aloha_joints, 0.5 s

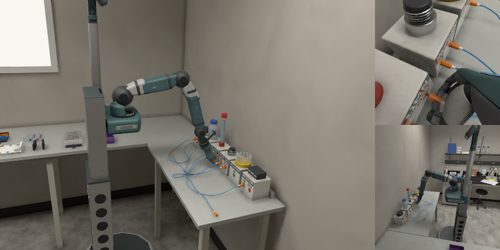R joints 5 69 95 -5 100, 626 -18 40, 43 56 -71, 2 -79 -61, 2, tips 19 34 106, 19 57 107, 7 46 62. Torso joints 859. Camera -189 -1581 897, 35 87 -34, 93 -36 4
[0.086, 1.196, 1.666, -0.084, 1.744, 0.02, 0.019, 0.034, 0.106, 0.019, 0.057, 0.107, 0.007, 0.046, 0.062, 0.859]

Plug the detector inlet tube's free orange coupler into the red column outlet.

[0.083, 1.212, 1.700, -0.241, 1.841, 0.00, 0.022, 0.058, 0.091, 0.024, 0.035, 0.090, 0.007, 0.046, 0.062, 0.859]
